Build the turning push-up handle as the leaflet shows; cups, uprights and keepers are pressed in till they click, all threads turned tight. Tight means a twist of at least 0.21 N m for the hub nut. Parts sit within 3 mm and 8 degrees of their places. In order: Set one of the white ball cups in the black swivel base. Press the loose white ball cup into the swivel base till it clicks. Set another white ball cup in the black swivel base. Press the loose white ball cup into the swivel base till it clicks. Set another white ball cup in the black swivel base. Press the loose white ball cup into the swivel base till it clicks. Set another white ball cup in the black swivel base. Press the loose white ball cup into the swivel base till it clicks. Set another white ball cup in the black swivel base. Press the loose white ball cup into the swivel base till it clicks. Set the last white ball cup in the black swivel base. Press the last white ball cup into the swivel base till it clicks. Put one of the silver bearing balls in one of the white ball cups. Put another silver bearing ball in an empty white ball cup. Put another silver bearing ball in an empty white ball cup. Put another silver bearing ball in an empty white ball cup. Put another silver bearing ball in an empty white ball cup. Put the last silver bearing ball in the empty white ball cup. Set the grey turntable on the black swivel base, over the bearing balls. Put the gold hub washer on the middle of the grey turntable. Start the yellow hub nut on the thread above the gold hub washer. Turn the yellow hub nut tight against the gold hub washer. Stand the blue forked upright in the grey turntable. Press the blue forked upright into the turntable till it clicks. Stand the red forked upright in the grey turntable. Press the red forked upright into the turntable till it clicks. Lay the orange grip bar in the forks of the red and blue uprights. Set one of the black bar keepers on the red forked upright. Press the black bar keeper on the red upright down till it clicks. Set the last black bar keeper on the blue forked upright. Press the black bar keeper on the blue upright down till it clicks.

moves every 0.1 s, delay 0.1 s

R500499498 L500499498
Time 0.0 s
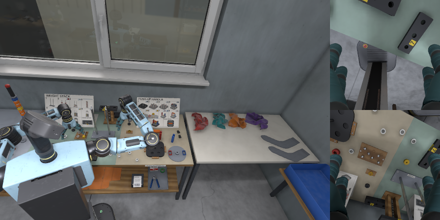C540 R451725477500600500411500454112t519434631i519566631m481566631r481434631e496704425 L356746467500600500589500546112t519566631i519434631m481434631r481566631e301701414

L496495496502499501500
L490489493504499502500
L480479488507497504500
L470469482510496506500
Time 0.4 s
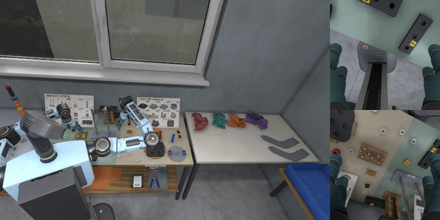C540 R452726477500600500411500454112t519434631i519566631m481566631r481434631e496704425 L353744466498600503588500547112t519566631i519434631m481434631r481566631e298700413

L462460477514495508500e462475477
R499499499 L455452472516494510500e459464470
L450448470518493512500e459456463
L448445468518492513500e462452457
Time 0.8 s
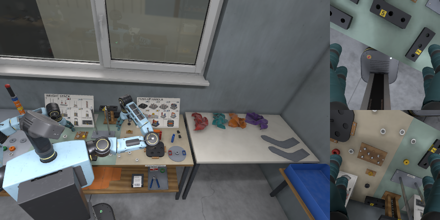C540 R451725477500600500411500454112t519434631i519566631m481566631r481434631e496703425 L340730459488597520585500552112t519566631i519434631m481434631r481566631e285690404

L447444468518492513500e467453453
L447444468518492514500e471454448
L447444468517492514500e475461447
L447444468517492515500e479463443
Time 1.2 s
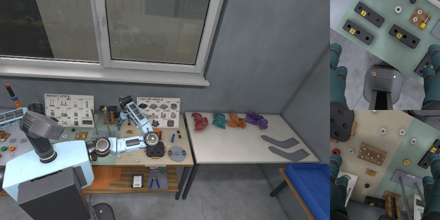C540 R451725477500600500411500454112t519434631i519566631m481566631r481434631e496704425 L323713451473589538581499559112t519566631i519434631m481434631r481566631e274676389

L447444468517492515500e482470442
L446444468517492515500e485477442
L446444468517492516500e488481440
L446444468516492516500e490488442
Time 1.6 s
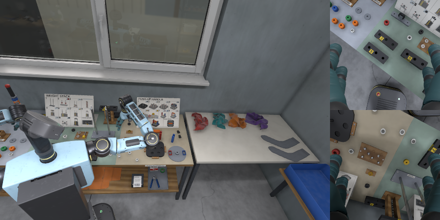C540 R451725477500600500411500454112t519434631i519566631m481566631r481434631e496703425 L306695442457575551576499565112t519566631i519434631m481434631r481566631e268668370

L447444469516492516500
L448445469516492516500
L452449471514492516500
L457456475512493514500
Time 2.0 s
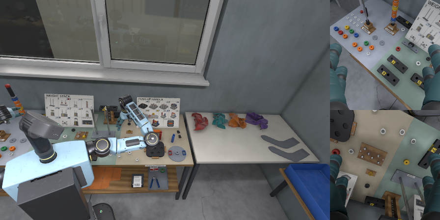C540 R451725477500600500411500454112t519434631i519566631m481566631r481434631e496703425 L291680435444559558571499570112t519566631i519434631m481434631r481566631e266667358

L465465480510494512500
L474474485507496509500
L484483489505497506500
hold
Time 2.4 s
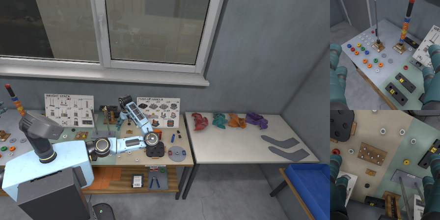C540 R451725477500600500411500454112t519434631i519566631m481566631r481434631e496703425 L279668429434545560567500574112t519566631i519434631m481434631r481566631e264671347

hold
L499498498
hold
hold
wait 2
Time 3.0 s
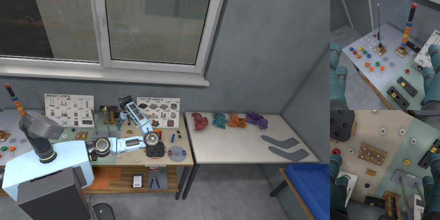C540 R451725477500600500411500454112t519434631i519566631m481566631r481434631e496703425 L279667428432543560566500575112t519566631i519434631m481434631r481566631e264671347

hold
L500500497
hold
hold
L499499498
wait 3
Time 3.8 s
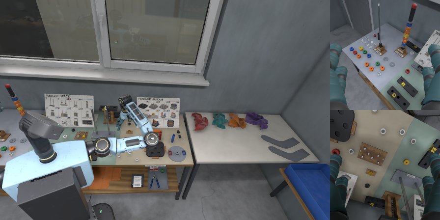C540 R451725477500600500411500454112t519434631i519566631m481566631r481434631e496703425 L279667428433543560566500575112t519566631i519434631m481434631r481566631e264671347

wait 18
R491502497500499500500
R481505496499497499500e496500511
R467509495499495499500e492499520
R455512495498493499500e488496527
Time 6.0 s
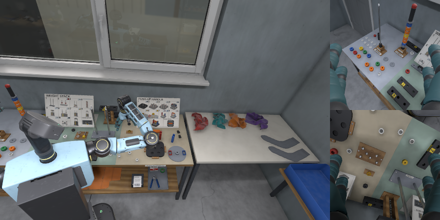C540 R447727477501600499412500452112t519434631i519566631m481566631r481434631e495703428 L279667428432543560566500575112t519566631i519434631m481434631r481566631e264671347

R444516494498492499500e484488534
R435518492498491499500
R430520491497490498500 L500500498
R427521490497489498500e465460546
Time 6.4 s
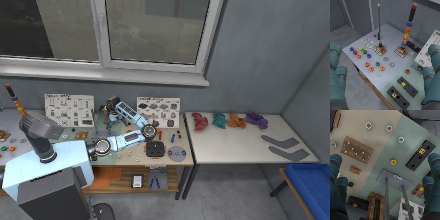C540 R431732476503600497417501445112t519434631i519566631m481566631r481434631e492700437 L279667428432543560566500575112t519566631i519434631m481434631r481566631e264671347

R427521490497489498500e457450545
R428521491498490499500e448444541
R430520491498490499500e439446537
R431520491498491499500e432451532
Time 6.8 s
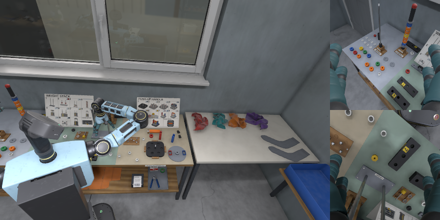C540 R405739474507600494425501434112t519434631i519566631m481566631r481434631e474682455 L278667428432543560566500575112t519566631i519434631m481434631r481566631e264671347

R437518492498491499500e432461526
R446516493498492500500e439473519
R459512494499494500500e453486514
R470509496499496501500e467493509
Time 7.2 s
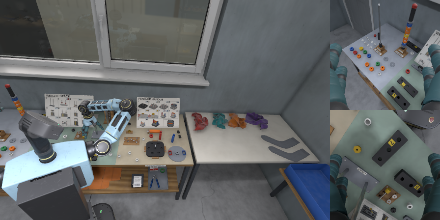C540 R387744472510599492431501428112t519434631i519566631m481566631r481434631e455671463 L278667428432543560566500575112t519566631i519434631m481434631r481566631e264671347

R482505497
hold
R497501499500499501500
R500500499
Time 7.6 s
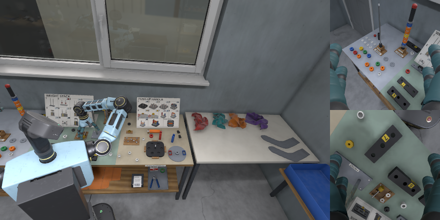C540 R383746472510599492432500427112t519434631i519566631m481566631r481434631e450670464 L278667428433543560566500575112t519566631i519434631m481434631r481566631e264671347

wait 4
R501499498
hold
hold
hold
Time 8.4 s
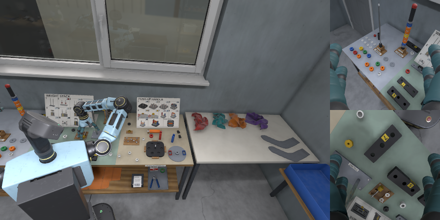C540 R383746471509599492432500426112t519434631i519566631m481566631r481434631e450670464 L278667428433543560566500575112t519566631i519434631m481434631r481566631e264671346

hold
B500498496
B499494485
B497488469
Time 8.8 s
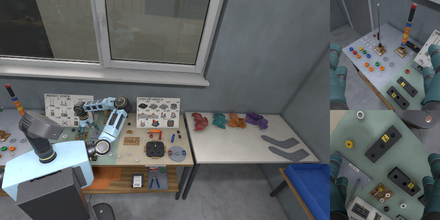C540 R385746471509599492431500428112t519434631i519566631m481566631r481434631e453670463 L280667430434544561567499574112t519566631i519434631m481434631r481566631e264671349

B495482454
B494476442
B493473434
B492472430
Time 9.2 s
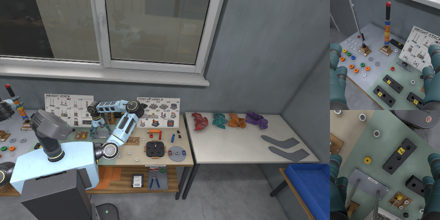C540 R413746472508599490420500440112t519434631i519566631m481566631r481434631e479670453 L303667448444543571579500562112t519566631i519434631m481434631r481566631e273671371

B492473430
B493475435
B494478445
B496483457
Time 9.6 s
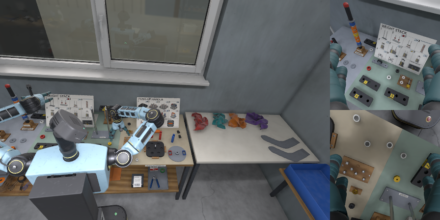C540 R445746467505599489410500456112t519434631i519566631m481566631r481434631e505670435 L332667465459543580589500546112t519566631i519434631m481434631r481566631e288671394

B497489472
hold
hold
hold
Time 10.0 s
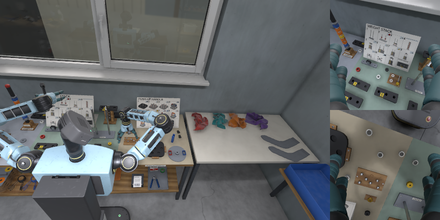C540 R453746465505599489408500461112t519434631i519566631m481566631r481434631e511670430 L340667468463543582591500541112t519566631i519434631m481434631r481566631e293671400

hold
hold
hold
hold
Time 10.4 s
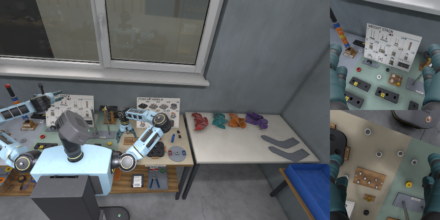C540 R452746465505599489408500460112t519434631i519566631m481566631r481434631e511670430 L339667468463543582591500541112t519566631i519434631m481434631r481566631e293671400

hold
hold
R500501499 L500501499
R500506499e499506501 L501505499e500506501
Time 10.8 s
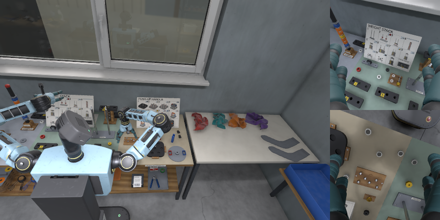C540 R452746465505599489408500461112t519434631i519566631m481566631r481434631e511670430 L339667468463543582591500541112t519566631i519434631m481434631r481566631e293671400

R501513499e499513501 L501512499e500513501
R501520499e499521501 L500520499e500521500
R500527499e499526501 L500528499e499527500
R500532499e499529502 L500533499e499530500
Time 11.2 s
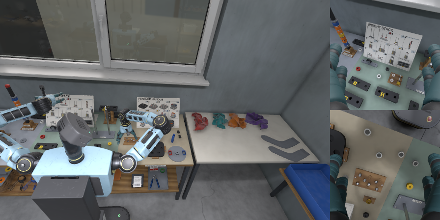C540 R453750465505599489408500460112t519434631i519566631m481566631r481434631e511673430 L340671468463543582591500541112t519566631i519434631m481434631r481566631e293674400

R500532499e499529502 L500532498e499530500
R500529499e499528501 L500529498e500528500
R501527499e500528500 L500527498e500528500
R501527499e500528500 L501527499e501528501
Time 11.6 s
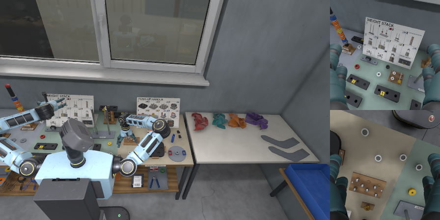C540 R452761465505599489408500461112t519434631i519566631m481566631r481434631e511684431 L339683468463543582591500541112t519566631i519434631m481434631r481566631e292686400

R501528499e500529500 L501527499e501529501
R500529499e499530501 L501529499e500530501
R500529499e499530501 L500529499e500530500
R500529499e499530501 L500529499e500530500
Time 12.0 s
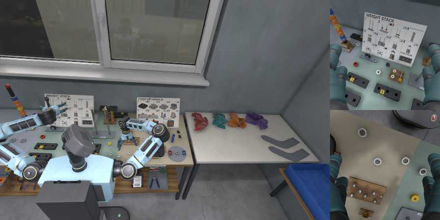C540 R453770465505599489408500461112t519434631i519566631m481566631r481434631e511694431 L340692468463543582591500541112t519566631i519434631m481434631r481566631e292695400

R500530499e500530501 L500530499e500530500
R500529499e500530501 L500529499e500529501
R500527499e500528501 L500527499e500528501
R500524499e500526500 L500524499e501526501
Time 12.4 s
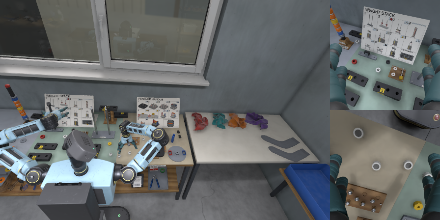C540 R453780465505599489408500461112t519434631i519566631m481566631r481434631e511703431 L339701468463543582591500541112t519566631i519434631m481434631r481566631e292704400

R500520499e500525499 L500520498e502524501
R500513499e500519499 L501513498e502517501
hold
hold
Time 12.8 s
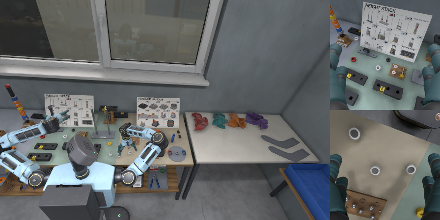C540 R452785465505599489408500460112t519434631i519566631m481566631r481434631e511709430 L340706468463544582591500541112t519566631i519434631m481434631r481566631e293710400

hold
hold
R502492499500501500500 L493502499498498499500t500493500i500507500m500507500r500493500
R506483499500503500500 L484505499496495498500t500488500i500512500m500512500r500488500
R516473499501510500500 L472515498494490496500t500488500i500512500m500512500r500488500
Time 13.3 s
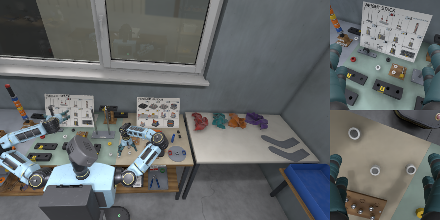C540 R453784465505599489408500461112t519434631i519566631m481566631r481434631e512709429 L339706468462544581591500542108t519562631i519438631m481438631r481562631e292711400

R529469498502518501500 L462526498492486495500t500489500i500511500m500511500r500489500
R544468498503527501500 L452538497489483493500t500489500i500511500m500511500r500489500
R556468497504534501500e540514457 L445547497488480492500t500489500i500511500m500511500r500489500
R564470497504539500500e541523455 L440552497487479490500t500489500i500511500m500511500r500489500
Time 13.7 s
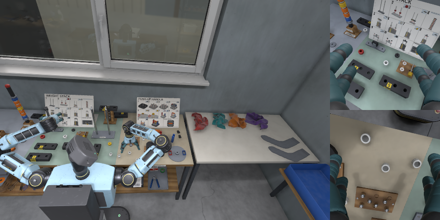C540 R462774465502600491402500480112t519434631i519566631m481566631r481434631e521709419 L326715468454554571584499555078t519546631i519452631m481452631r481548631e289717396

R567471497504541499500 L438554497487478489500t500489500i500511500m500511500r500489500
R568472497504542499500 L437555497488477488500t500496500i500510500m500510500r500490500
R566473497504542498500 L436556497488477488500t500495500i500504500m500504500r500496500
R559477497504538498500 L436556497489477487500t500499500
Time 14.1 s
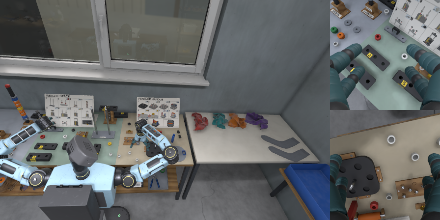C540 R480766464498600495402499518112t519434631i519566631m481566631r481434631e530716408 L309730467448567553571499571057t519536631i519463632m481463632r481537631e286724392

R551481497503532497500 L435556497490477487500t500491498i500511498m500511498r500489498
R539485498502524497500 L435555496492476487500t500499500i500503500m500503500r500497500
R528489498501517498500 L434555494493474488500t500492499i500512498m500512498r500488498
R517493499500511498500 L433553492495473489500t500503500i500497500m500497500r500503500
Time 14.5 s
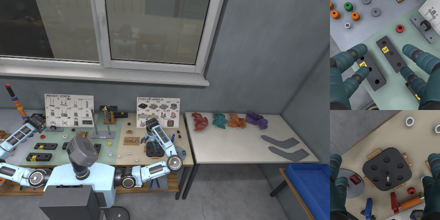C540 R497759463499600499415499552112t519434631i519566631m481566631r481434631e535724400 L289748467448579531551500586045t519530631i519470631m481470631r481530631e284731387

L432552490497474490500t500503500
L431551488498477492500
L431550487499480493500
L431549487499483494500
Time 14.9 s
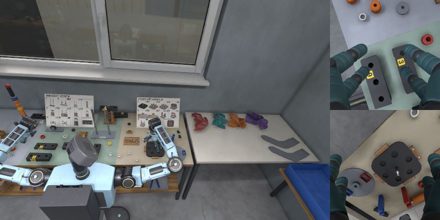C540 R501758463500600499420500560112t519434631i519566631m481566631r481434631e535725399 L265767464452587511522500597049t519533631i519468631m481468631r481532631e283736384

L431548487500485494500
L431548487500486495500
L433547487500488495500
Re499499501 L440541488501489496500e502498519
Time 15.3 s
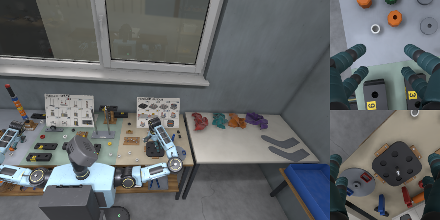C540 R501758463500600499420500560112t519434631i519566631m481566631r481434631e535725399 L246780461457590502507501600050t519533631i519467631m481467631r481533631e283737384

L449535490501491497500
L461525493502493498500
L472517495501495499500
L483509497501497500500
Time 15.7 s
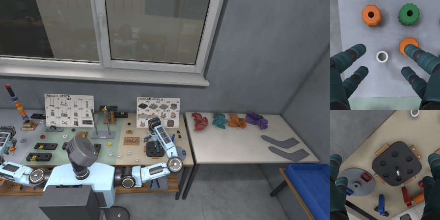C540 R501758463500600499420501560112t519434631i519566631m481566631r481434631e535725399 L229793458462593498496501600050t519533631i519467631m481467631r481533631e284736391

hold
hold
hold
hold
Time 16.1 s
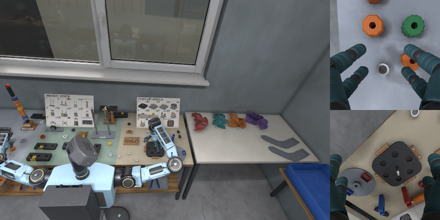C540 R501758463500600499420501560112t519434631i519566631m481566631r481434631e535725399 L225796458462593497494500600050t519533631i519467631m481467631r481533631e285736393

hold
hold
hold
L502499500
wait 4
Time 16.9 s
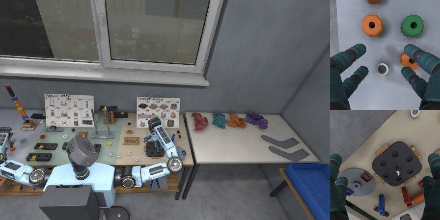C540 R501758463500600499420501560112t519434631i519566631m481566631r481434631e535725399 L225796458462593497494500600050t519533631i519467631m481467631r481533631e285736393

L502505497t500495500i500505500m500505500r500495500
L504511496
L504517495t500495500i500505500m500505500
L504519496t500495500i500505500m500505500r500495500
L502516497t500496500i500505500m500505500
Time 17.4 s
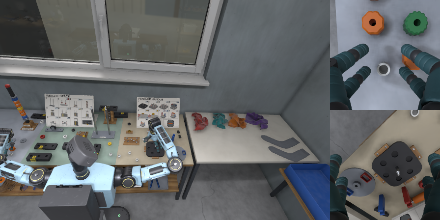C540 R501758463500600499420501560112t519434631i519566631m481566631r481434631e535725399 L226799457462593497494500600040t519528631i519472631m481472631r481529631e284737392

L502512498t500499500i500501500m500501500r500499500
L501506499t500496499i500506499m500506499r500494499
Lt500499500i500501500m500501500r500498500
Lt500497499i500504499m500504499r500496499
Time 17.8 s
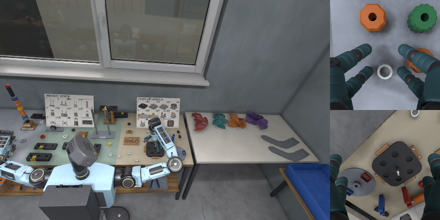C540 R501758463500600499420501560112t519434631i519566631m481566631r481434631e535725399 L226803457462593497494500600033t519525631i519475631m481475631r481525631e284738392

Lt500501501i500499501m500499501r500500501
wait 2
L500500499t500494500i500506500m500506500r500495500
Lt500487500i500512500m500512500r500488500
Lt500487500i500513500m500513500r500488500
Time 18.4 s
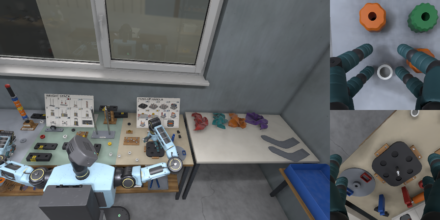C540 R501758463500600499420501560112t519434631i519566631m481566631r481434631e535725399 L226803457462593497494500600026t519521631i519479631m481479631r481521631e284738392

Lt500498499i500504499m500504499r500496499
L501498499t500500498i500505497m500508496r500492496
L501495499t500498497i500507495m500513494r500487494
L501490500i500507496
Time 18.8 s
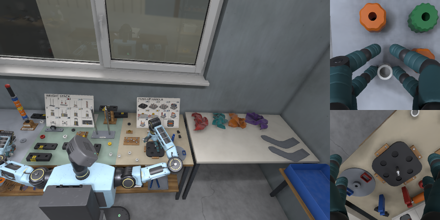C540 R501758463500600499420501560112t519434631i519566631m481566631r481434631e535725399 L226803456462593497494500600009t519514630i519488630m481482631r481518631e284738392

L501485499
L500487499m500512495
hold
L500496499
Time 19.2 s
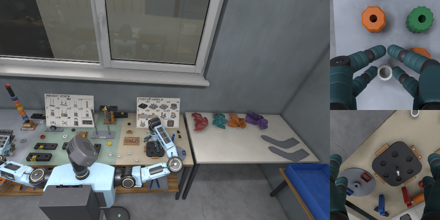C540 R501758463500600499420501560112t519434631i519566631m481566631r481434631e535725399 L227800457462593498494500600001t519511628i519494627m481483631r481517631e284737392

hold
hold
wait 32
L507493500500500499500
L515487501500501498500
